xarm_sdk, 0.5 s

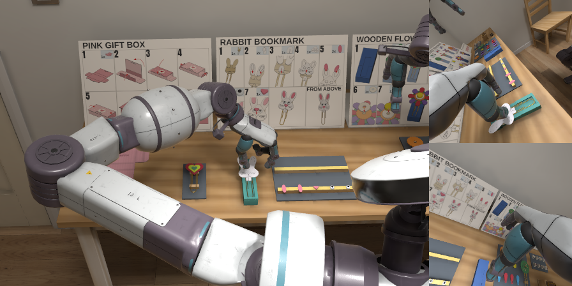R 705 -51 293, 0 0 -100, 100 0 0, 119, tips 21 -14 152, 30 130 154, 6 130 155. L 586 283 81, 0 0 -100, -21 98 0, 23, tips 21 -27 153, 22 -88 155, 9 -54 93. Base. Camera -373 231 1049, 72 13 -68, 17 -99 -1
right.set_servo_cartesian([704.5, -50.8, 292.7, -180.0, 0.0, 90.0])
right.set_gripper_position(850)
right.move_thumb(21.3, -13.6, 151.9)
right.move_index(29.9, 129.6, 153.6)
right.move_middle(5.7, 130.2, 154.5)
left.set_servo_cartesian([586.0, 283.0, 81.5, 179.9, -0.1, -167.9])
left.set_gripper_position(167)
left.move_thumb(21.1, -27.4, 153.5)
left.move_index(22.1, -88.3, 154.8)
left.move_middle(9.0, -54.0, 93.0)
base.move(0.0, 0.0, 0.0)

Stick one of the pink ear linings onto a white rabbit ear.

right.set_servo_cartesian([704.6, -50.7, 292.5, -180.0, 0.0, 90.0])
left.set_servo_cartesian([586.2, 283.2, 81.4, 179.9, -0.1, -167.9])
left.set_gripper_position(547)
left.move_thumb(22.0, 10.1, 152.8)
left.move_index(22.0, -127.5, 153.3)
left.move_middle(9.0, -54.0, 93.2)
